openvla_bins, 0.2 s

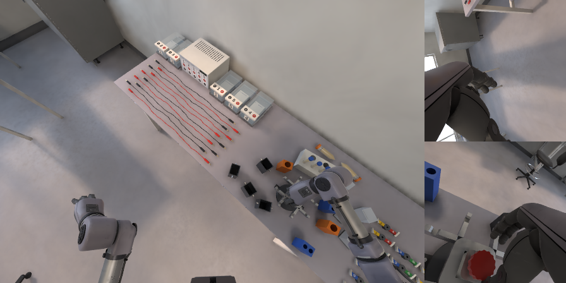R 376 248 745, 15 27 95, -83 55 -3, 59, tips 8 9 124, 24 82 126, 5 83 125, -11 41 66, -27 38 59. L -449 276 595, -68 57 46, 24 77 -59, 96, tips 15 12 123, 26 -105 124, 5 -106 125, -16 -106 122, -40 -102 103. Base. Camera 917, 0 -36 -93

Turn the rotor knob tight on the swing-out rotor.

133 136 125 128 128 128 166 130 127 128 128 128 128 128 128 128 128 128 128 128 128 128 128 128 128 128 128 128 255 128 128 128 128 128 128 128 128 128 128 128 128 128 128 128 128 128 128
